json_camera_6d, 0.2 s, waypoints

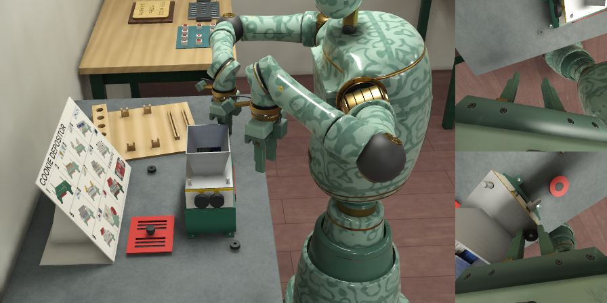R -6 -51 1799, 2 83 56, 40 -52 76, 25. L 86 21 1396, 3 83 55, 50 -49 72, 42. Base. Camera 1125, -2 -83 -56
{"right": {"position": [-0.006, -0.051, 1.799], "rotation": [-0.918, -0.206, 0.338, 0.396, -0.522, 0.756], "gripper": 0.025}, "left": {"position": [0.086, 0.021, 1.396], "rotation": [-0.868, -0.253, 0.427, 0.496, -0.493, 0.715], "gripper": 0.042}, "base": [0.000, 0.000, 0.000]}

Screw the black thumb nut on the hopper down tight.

{"right": {"position": [-0.007, -0.052, 1.800], "rotation": [-0.283, -0.530, 0.800, 0.959, -0.173, 0.225], "gripper": 0.016}, "left": {"position": [0.086, 0.021, 1.397], "rotation": [-0.864, -0.258, 0.432, 0.502, -0.491, 0.712], "gripper": 0.042}, "base": [0.000, 0.000, 0.000]}
